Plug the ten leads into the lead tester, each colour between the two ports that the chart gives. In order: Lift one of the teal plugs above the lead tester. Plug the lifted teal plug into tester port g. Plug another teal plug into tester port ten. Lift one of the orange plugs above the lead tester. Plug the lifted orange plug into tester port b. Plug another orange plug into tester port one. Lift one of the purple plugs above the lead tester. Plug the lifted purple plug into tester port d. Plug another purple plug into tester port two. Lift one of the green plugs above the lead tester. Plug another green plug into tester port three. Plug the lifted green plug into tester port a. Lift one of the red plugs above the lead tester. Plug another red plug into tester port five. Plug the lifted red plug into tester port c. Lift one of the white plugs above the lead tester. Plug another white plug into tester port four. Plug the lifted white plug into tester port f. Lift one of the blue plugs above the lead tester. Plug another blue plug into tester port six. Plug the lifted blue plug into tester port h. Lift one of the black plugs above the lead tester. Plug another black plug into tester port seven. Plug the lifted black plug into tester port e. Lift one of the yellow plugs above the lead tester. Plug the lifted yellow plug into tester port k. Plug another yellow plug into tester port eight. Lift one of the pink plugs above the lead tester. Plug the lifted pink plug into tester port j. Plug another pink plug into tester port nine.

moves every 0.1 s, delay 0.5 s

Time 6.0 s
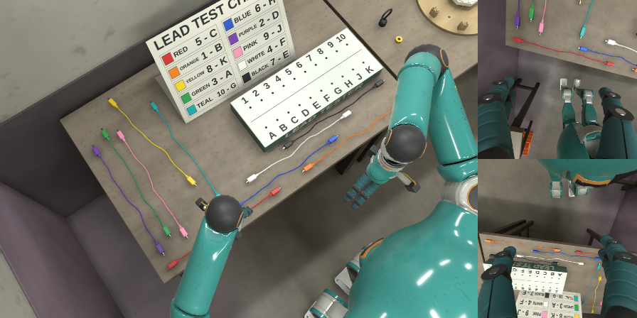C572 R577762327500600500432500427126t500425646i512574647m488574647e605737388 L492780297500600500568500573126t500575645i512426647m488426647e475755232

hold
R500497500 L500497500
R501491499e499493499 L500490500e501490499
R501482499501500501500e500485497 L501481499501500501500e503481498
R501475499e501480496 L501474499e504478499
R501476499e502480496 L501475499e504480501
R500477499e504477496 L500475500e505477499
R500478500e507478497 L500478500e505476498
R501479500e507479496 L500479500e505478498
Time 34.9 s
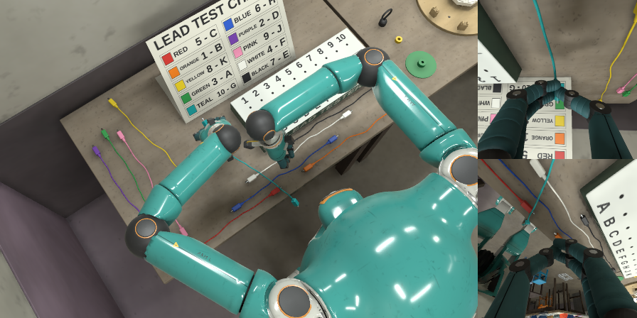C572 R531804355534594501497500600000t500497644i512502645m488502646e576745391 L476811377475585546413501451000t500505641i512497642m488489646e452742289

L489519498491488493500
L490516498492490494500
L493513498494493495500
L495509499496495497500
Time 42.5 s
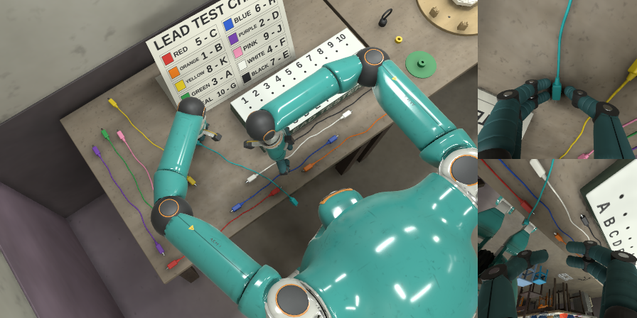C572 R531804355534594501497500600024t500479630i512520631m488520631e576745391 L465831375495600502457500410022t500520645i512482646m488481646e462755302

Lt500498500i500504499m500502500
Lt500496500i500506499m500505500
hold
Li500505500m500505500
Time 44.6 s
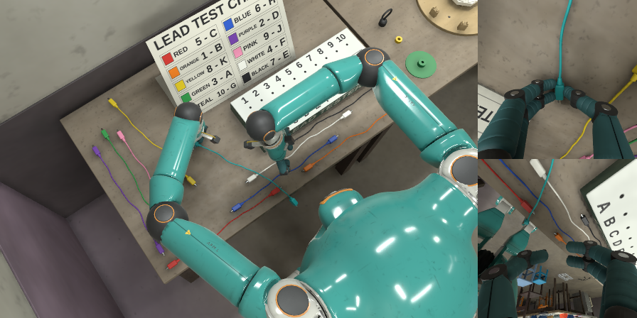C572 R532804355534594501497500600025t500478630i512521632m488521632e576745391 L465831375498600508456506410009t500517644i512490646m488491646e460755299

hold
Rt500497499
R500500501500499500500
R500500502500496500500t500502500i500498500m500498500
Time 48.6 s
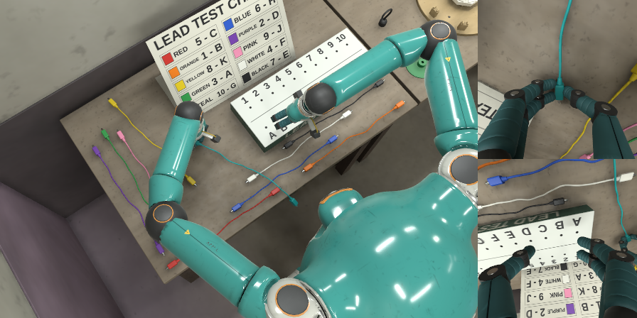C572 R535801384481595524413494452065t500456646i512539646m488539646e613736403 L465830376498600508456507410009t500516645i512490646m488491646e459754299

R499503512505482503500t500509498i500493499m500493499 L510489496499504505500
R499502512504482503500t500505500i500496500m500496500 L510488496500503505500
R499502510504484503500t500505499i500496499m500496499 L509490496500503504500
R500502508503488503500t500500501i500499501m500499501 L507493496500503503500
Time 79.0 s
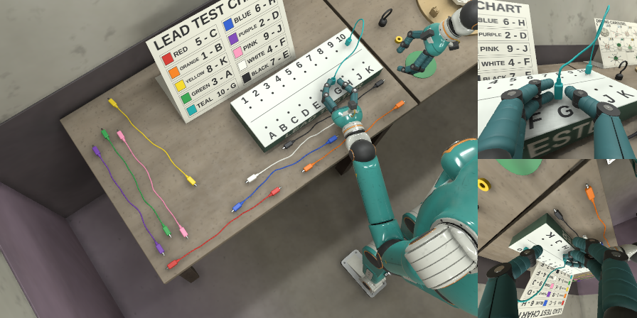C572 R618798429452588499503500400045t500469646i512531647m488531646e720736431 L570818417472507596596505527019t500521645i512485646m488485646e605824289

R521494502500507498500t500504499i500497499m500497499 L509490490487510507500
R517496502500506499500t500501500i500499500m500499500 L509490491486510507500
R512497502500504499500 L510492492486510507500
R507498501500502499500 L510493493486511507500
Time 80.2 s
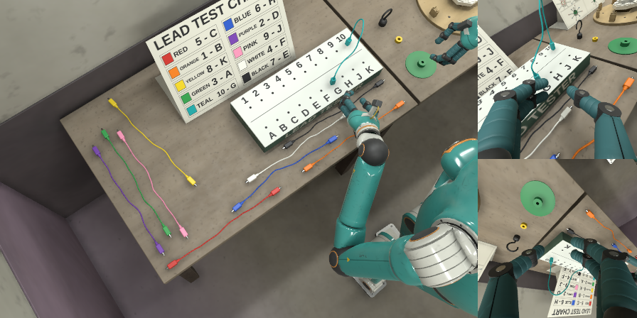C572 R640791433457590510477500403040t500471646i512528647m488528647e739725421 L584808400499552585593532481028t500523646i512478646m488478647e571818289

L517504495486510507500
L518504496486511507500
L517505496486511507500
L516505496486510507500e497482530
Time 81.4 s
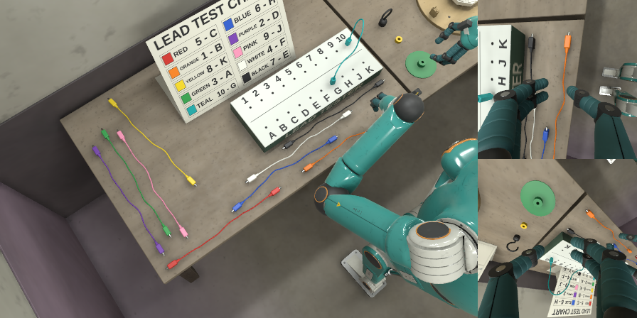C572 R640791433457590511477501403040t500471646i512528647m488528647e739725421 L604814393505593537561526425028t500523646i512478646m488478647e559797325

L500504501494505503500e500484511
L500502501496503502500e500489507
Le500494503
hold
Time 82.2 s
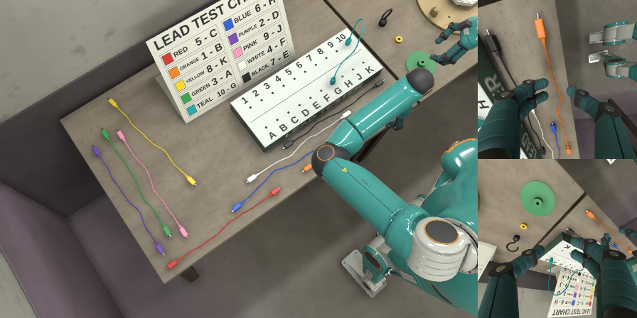C572 R640792433457590510477500403040t500471646i512528647m488528647e739725421 L607820392493600504538506407028t500523646i512478646m488478647e555775342

B504515513
B505521518
B507526523
B508530527
B508533529
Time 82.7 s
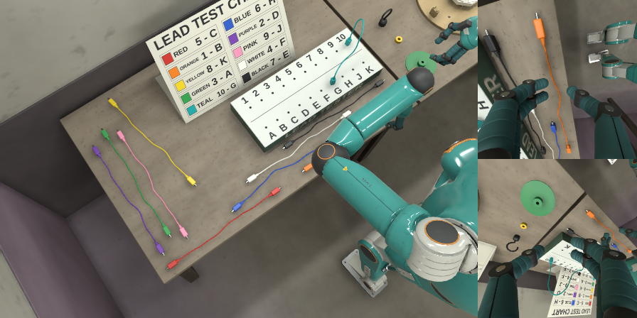C572 R640792433457590510477500403040t500471646i512528647m488528647e738725421 L607820392493600503537505407028t500523646i512478646m488478647e555774342

B508535530
B509535531
B509534531
B508533529
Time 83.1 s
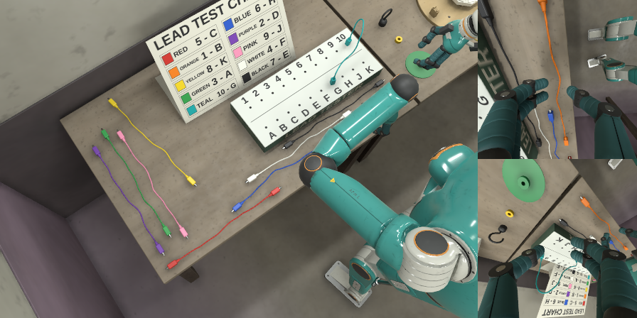C572 R625792428457590508483500402040t500471646i512528647m488528647e724725422 L594820386493600502542505409028t500523646i512478646m488478647e545774333

B507530527
B506526523
B505522519
B504516514
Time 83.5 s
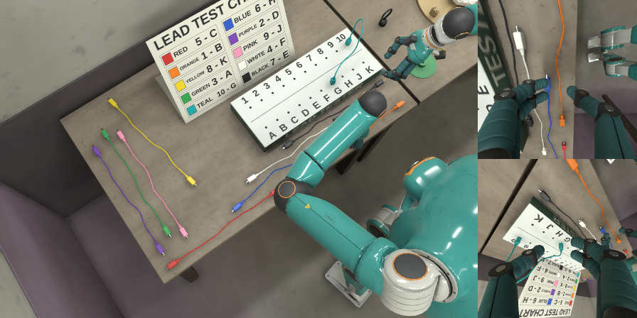C572 R600791419456590504492500400040t500471646i512528647m488528647e699725422 L573820374493600502550505414028t500523646i512478646m488478647e530774317

B503510509
B502504504
hold
hold
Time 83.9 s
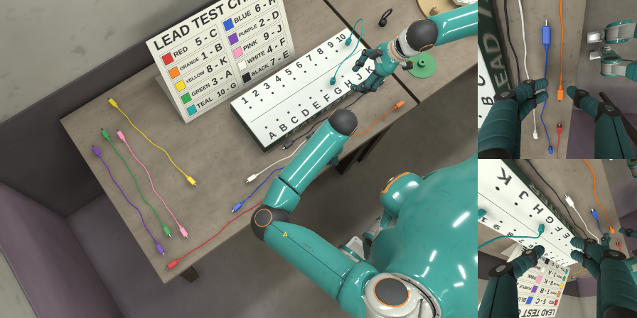C572 R579791408456590501500501400040t500471646i512528647m488528647e677725420 L555820361493600501557505418028t500523646i512478646m488478647e517775301

L500500500
hold
hold
hold
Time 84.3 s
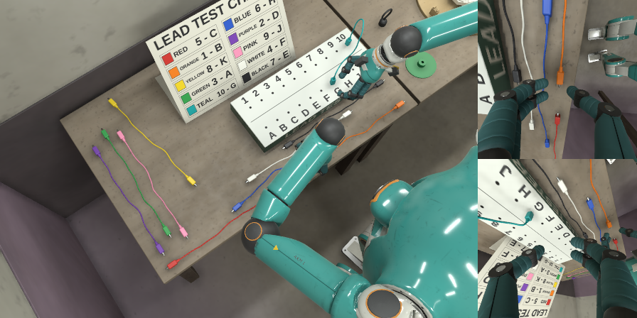C572 R571791404456590499503501400040t500471646i512528647m488528647e669725418 L549820356493600501559505420028t500523646i512478646m488478647e512775295

hold
L501510500t500497499m500501500e499498500
L502521500500501500500t500494498i500503499m500504499e498497499
L502523500500502500500t500497499i500501500m500501500e500501499
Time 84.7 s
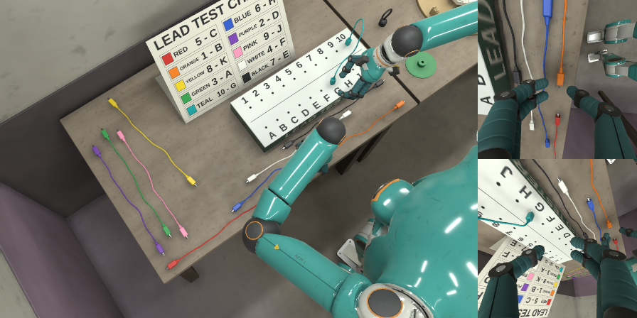C572 R571791404456590499503500400040t500471646i512528647m488528647e669725419 L549820357493600501559505420028t500523646i512478646m488478647e512774295

L502519500t500494498i500504499m500505498e502506498
L502515500t500500501i500499500m500501500e502507498
L501511500t500496499i500503499m500504499
L500507500t500503501i500500501m500498501
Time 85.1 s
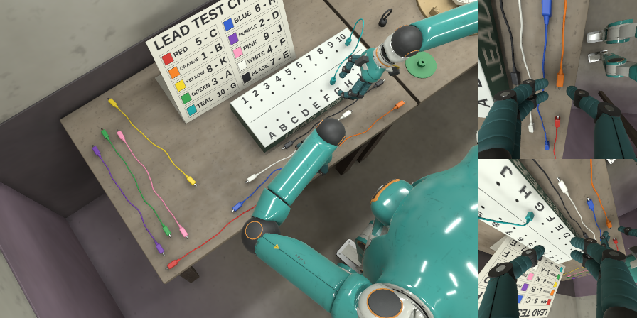C572 R571791404456590499503500400040t500471646i512528647m488528647e669725419 L550823357492600501559505420027t500522645i512478646m488479647e512774295

L499505500t500503501
Lt500499501i500502501m500503501
Li500504501m500504501
hold
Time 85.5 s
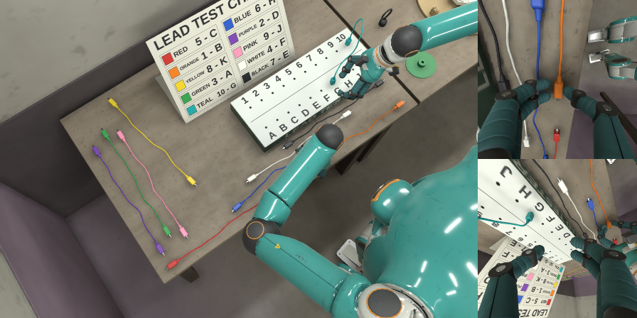C572 R571792404456590499503500400040t500471646i512528647m488528647e669725419 L550830357492600501558505419019t500517644i512481645m488482645e513776295

Lt500498501i500505500m500505500
Li500506500m500506500
Lt500497501i500506500m500506500
Lt500502501i500506500m500501500
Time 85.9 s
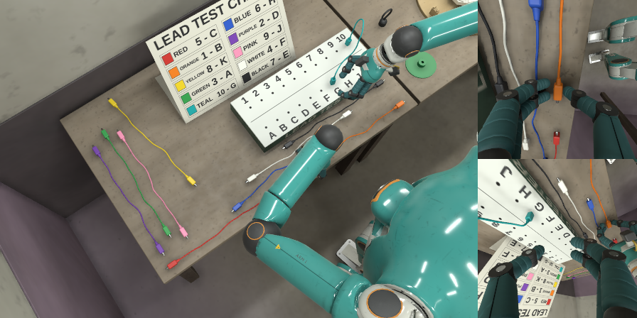C572 R571791404456590499503500400040t500471646i512528647m488528647e669725418 L550832357493600501558505419018t500517644i512481646m488483647e513776294

Li500503499m500500499
Lt500495498i500505498m500506497
L499503499500500500500t500488495i500508496m500511495
R499500500 L500498500501500499500t500483493i500511495m500514494
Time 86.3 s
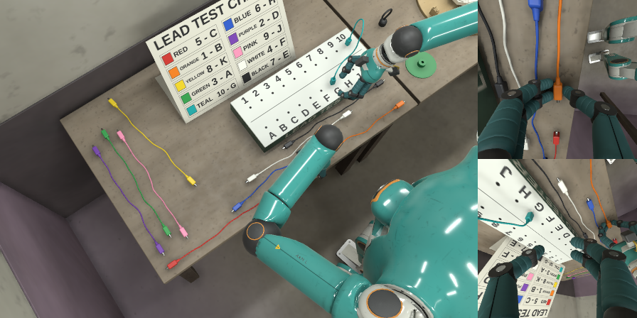C572 R571792404456590499503500400040t500471646i512528647m488528647e669725419 L551831357493600501558505419012t500516645i512486647m488488647e513776294

R497501499 L501488501503499498500t500484494
R496502497 L503475501505499495500m500512495
R496503496 L504467501506499492500
R495504496 L506464501508499489500
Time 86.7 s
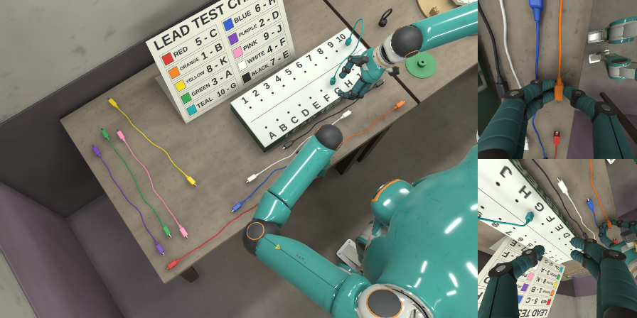C572 R571792404456590499503500400040t500471646i512528647m488528647e669725419 L550831357493600501558505419012t500517645i512488647m488489647e513776294

R494505496i500499500m500499500 L507463502510498487500
R494505496 L506463503511498485500
R495504496 L506463503512498485500
R495504495 L506464502512498485500
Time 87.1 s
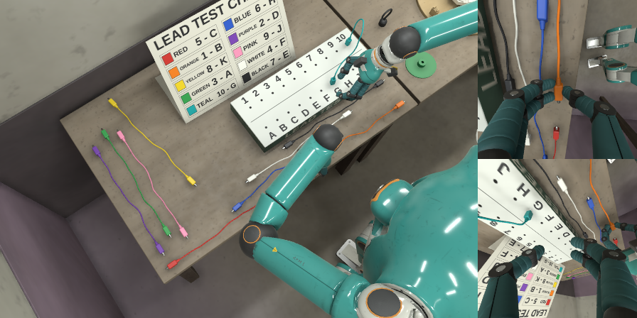C572 R570792404456590499503501400040t500471646i512528647m488528647e668726419 L551826357497600505559506419009t500515645i512489646m488490646e511775293

R495504495 L505465502511498485500
R495505496 L503467502511498485500
R495505496t500501500 L503467502512499485500
R495504496 L501468502512499484500
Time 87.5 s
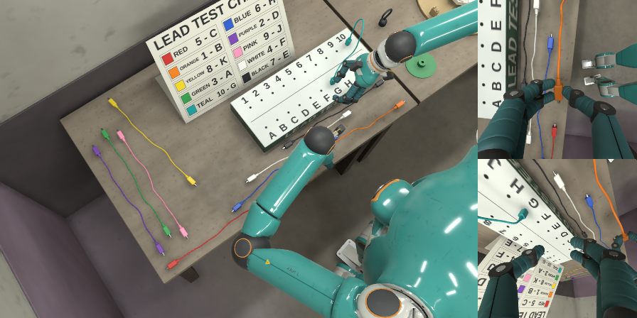C572 R568794402456590499503500400040t500471646i512528647m488528647e665728420 L554810358515597520562506422009t500515645i512489646m488490646e506774287

R495504495 L500468501512498484500
R494504495 L500468500512498485500
R494504496i500499500m500499500 L500468499512498485500
R494505497 L500469499511498485500
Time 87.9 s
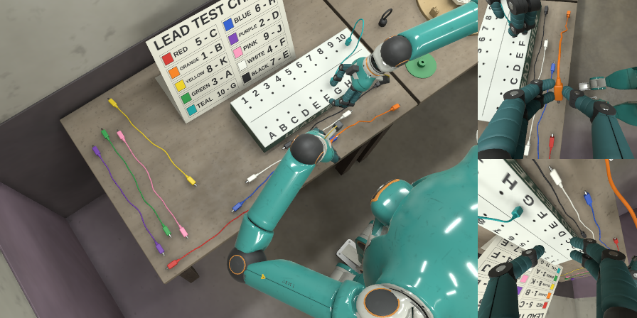C572 R566796400456590499503500400039t500471646i512528647m488528647e662730421 L557792360537584539566506425009t500515645i512489646m488490646e504776279

R495505496 L499469499511497485500
R495504496 L499469499511496486500
R494504496 L499470500511495488500
R494504496 L497471502510492490500
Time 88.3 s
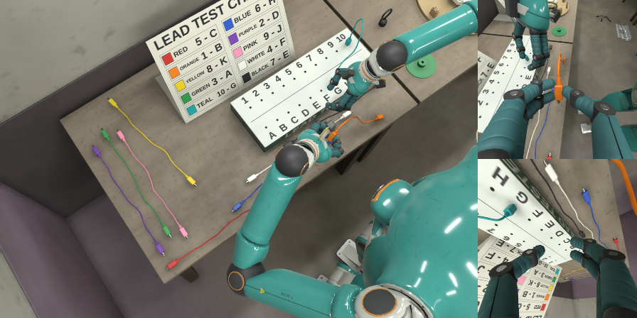C572 R563797398456590499503500400038t500472646i512528647m488528647e659732422 L558778361553565554569504428009t500515645i512489646m488490646e504781272

R494505496 L493472503509488493500
R495504496 L490473504508485495500
R495504496 L487476505507484496500
R494504495 L485480506506483496500
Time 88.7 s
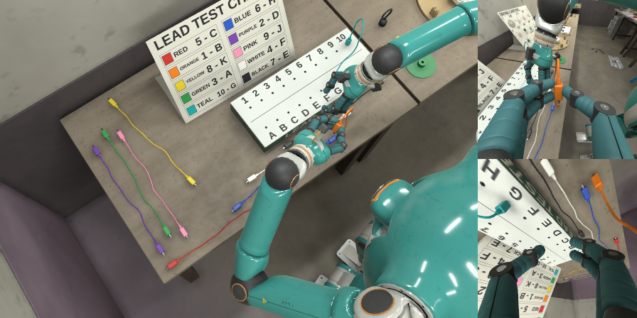C572 R561799396456590499503500400038t500472646i512527647m488527647e656734423 L557763360561543566573501432009t500515645i512489646m488490646e506787268

R494505496t500501500i500499500m500499500 L481485508506482496500
R495504497 L476490510506482497500
R496504496 L476493511505483498500
R496503496 L479496509504486498500
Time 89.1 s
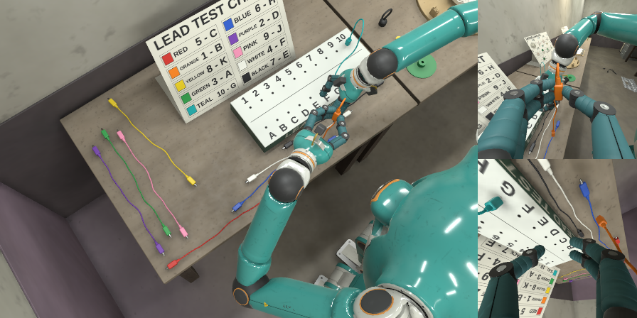C572 R559801394456590499503501400038t500472646i512527647m488527647e652736423 L554751362550528582585502447009t500515645i512489646m488490646e507789266

R497503497 L484499507503490498500
L489500505502493499500
L495499502
R500500500 L499499501
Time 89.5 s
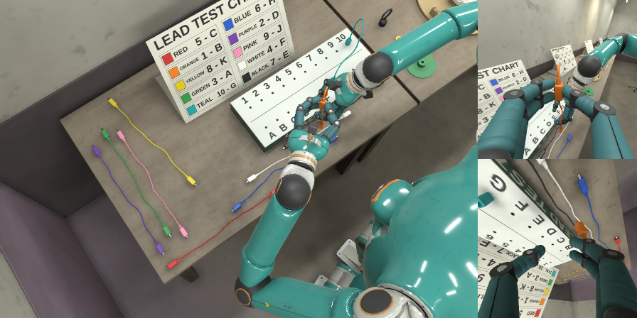C572 R556803393456590499503500400036t500473645i512526646m488526647e649738424 L544745366528519594596501471009t500515645i512489646m488490646e508791266

L500500500
hold
hold
hold
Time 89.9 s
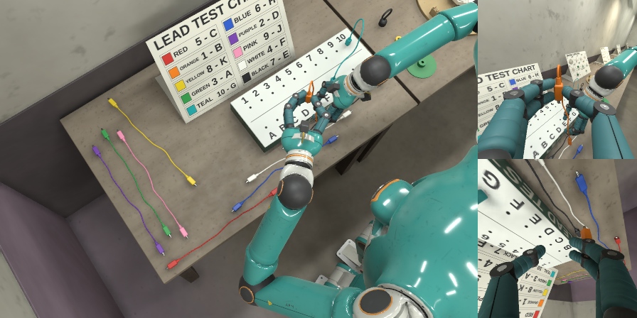C572 R555804392456590499503500400036t500473645i512526646m488526647e647739424 L538744369516514598599500484009t500515645i512489646m488490646e511793267

Lt500485493i500511495m500511496
hold
hold
hold
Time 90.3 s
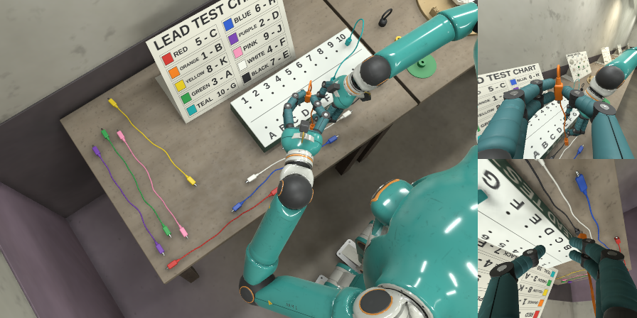C572 R555804392456590499503500400036t500473645i512526646m488526647e647739424 L538744369516514598599500484009t500515645i512489646m488490646e511793267

hold
hold
hold
hold
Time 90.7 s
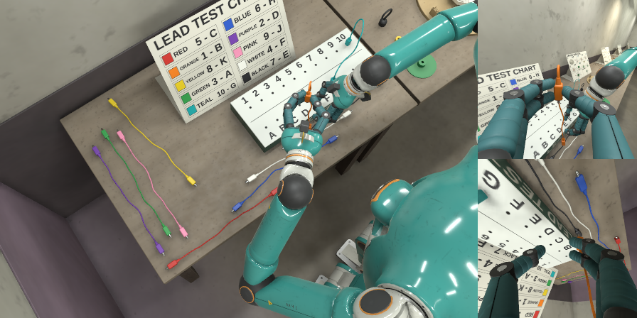C572 R555804392456590499503500400036t500473645i512526646m488526647e647739424 L538744369516514598599500484009t500515644i512488646m488490647e511793267

hold
hold
hold
hold
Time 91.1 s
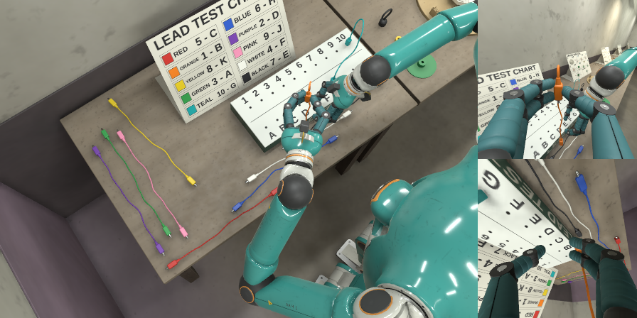C572 R555804392456590499503500400036t500473645i512526646m488526647e647739424 L538744369516514598599500484009t500515644i512488646m488489647e511793267

hold
hold
hold
hold
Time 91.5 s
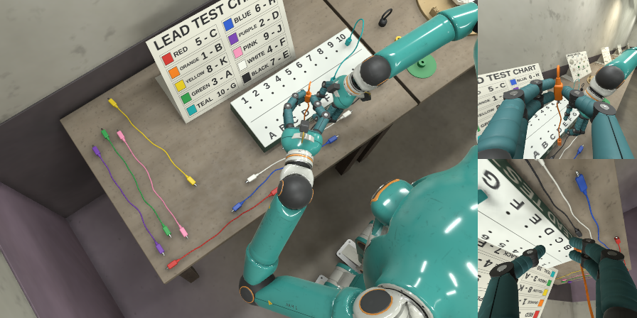C572 R555804392456590499503500400036t500473645i512526646m488526647e647739424 L538744369516514598599500484009t500514644i512488646m488489647e511793267

hold
hold
hold
hold
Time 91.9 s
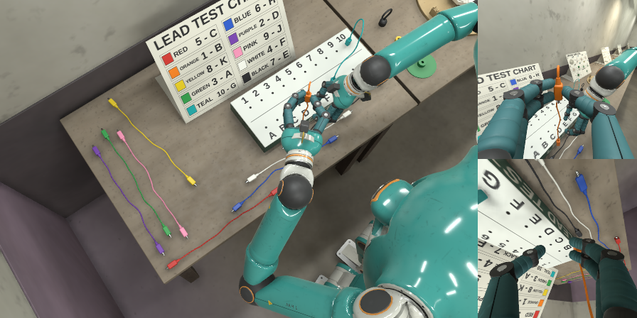C572 R555804392456590499503500400036t500473645i512526646m488526647e647739424 L538744369516514598599500484009t500514644i512488646m488489647e511793267

hold
hold
hold
hold
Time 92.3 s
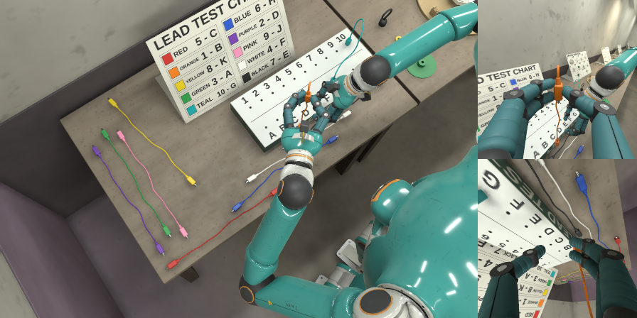C572 R555804392456590499503500400036t500473645i512526646m488526647e647739424 L538744369516514598599500484009t500514644i512488646m488489647e511793267

hold
hold
hold
hold
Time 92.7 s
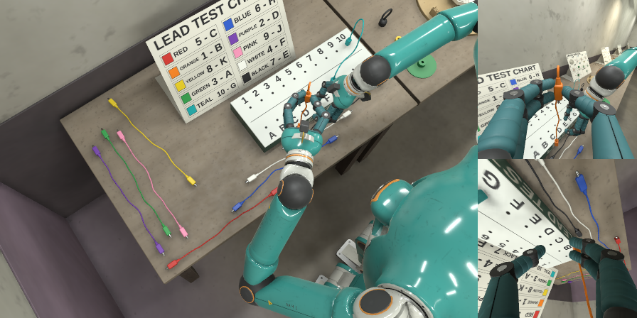C572 R555804392456590499503500400036t500473645i512526646m488526647e647739424 L538744369516514598599500484009t500514644i512488646m488489647e511793267

hold
hold
hold
R500502496499502500500
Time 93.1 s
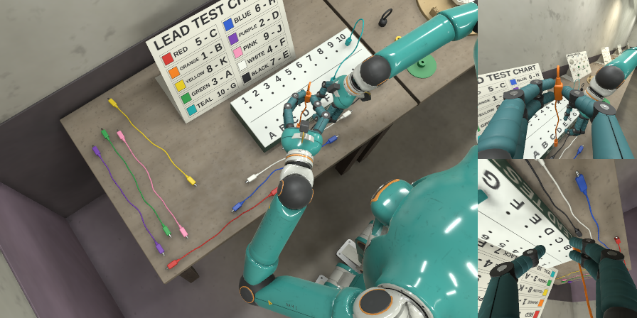C572 R555804392456590499503500400036t500473645i512526646m488526647e647739424 L538744369516514598599500484009t500514644i512488646m488489647e511793267

R499504491499505500500t500501500
R498509484499509499500
R497513477499512499500
R497513476499513499500i500499500m500499500
R498511479499512499500
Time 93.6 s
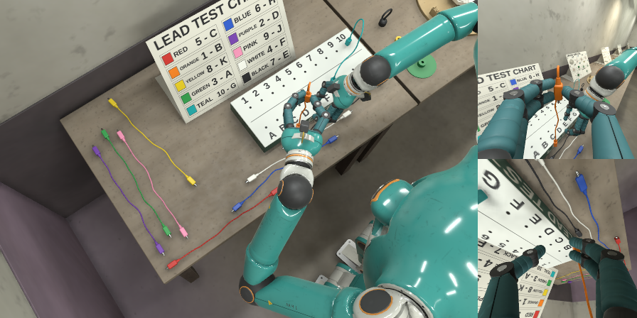C572 R555804392456590499503500400036t500473645i512526646m488526647e647739424 L538744369516514598599500484009t500514644i512488646m488489647e511793267

R499508485499508500500
R499505491500505500500
R499502496
hold
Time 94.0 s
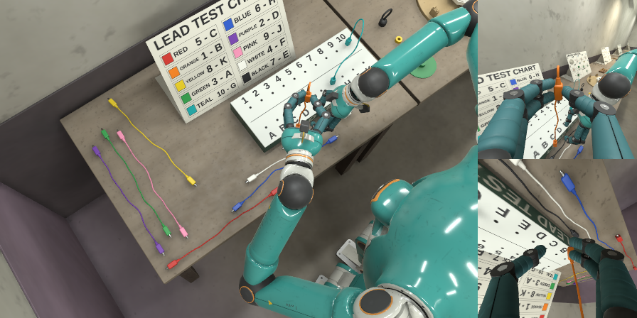C572 R554808385457590503490499400035t500474645i512526646m488526647e641743424 L538744369516514598599500484009t500514644i512488646m488489647e511793267

hold
hold
R497500501500499500500
R492500502499498500500e497496500
